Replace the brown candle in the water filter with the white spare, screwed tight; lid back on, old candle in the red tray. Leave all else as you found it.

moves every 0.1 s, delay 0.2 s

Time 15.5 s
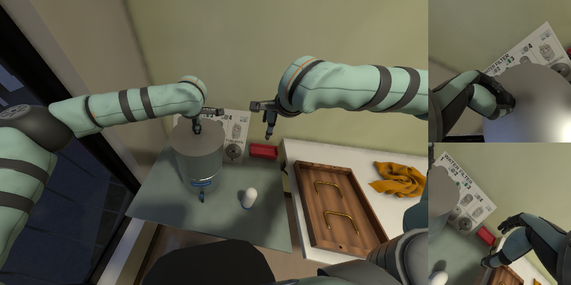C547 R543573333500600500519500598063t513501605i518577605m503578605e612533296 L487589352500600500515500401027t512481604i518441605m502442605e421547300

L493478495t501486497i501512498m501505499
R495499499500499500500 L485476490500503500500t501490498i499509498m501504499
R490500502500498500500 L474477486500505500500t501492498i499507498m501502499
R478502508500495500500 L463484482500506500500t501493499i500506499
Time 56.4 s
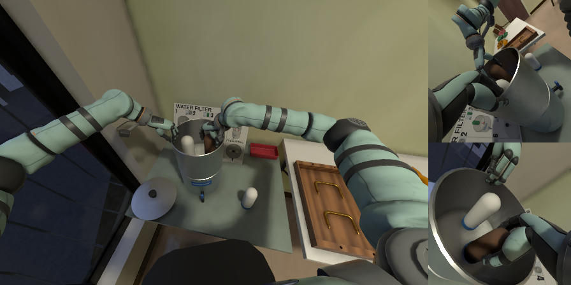C547 R498609353501600499429501570058t513504604i518575606m504574606e585564315 L462602347514599502402514484000t513465604i518456605m503457605e394564284

R500498500501538499500t500507500i500495500m499493500
R501498500500525499500t500511500i500490500m500489500
R502498499500509500500t500510500m500495500
R502498498500493500500t500501500i500501500m500498499
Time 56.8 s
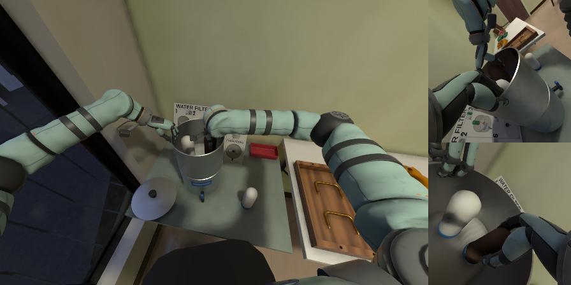C547 R498609353500600500486500599055t513506604i518574606m503572606e576562318 L462602347514599502402514484000t513465604i518456605m503457605e394564284

R502499498500477500500t502521497i499491499m500492498
R501499499500462500500t502538489i499478495m500485496
R501498499500454500500t503546482i499470492m501482495
R501498499500453500500
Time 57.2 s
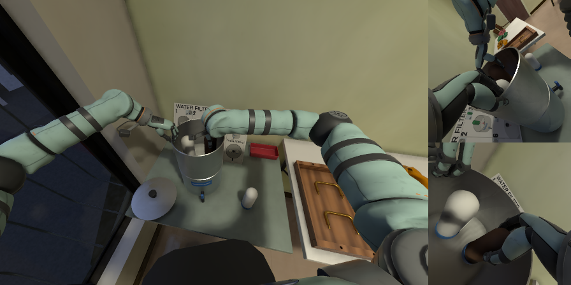C547 R498609353500600500479500598047t514510605i518569606m503569606e578563318 L462602347514599502402514484000t513465604i518456605m503457605e394564284

R501498500500453500500t503546480i499469491m501479494
R500498500500452501500
R500498501500452501500t502544481i499471491
R500498501500453501500t500538486i500476494m502484496
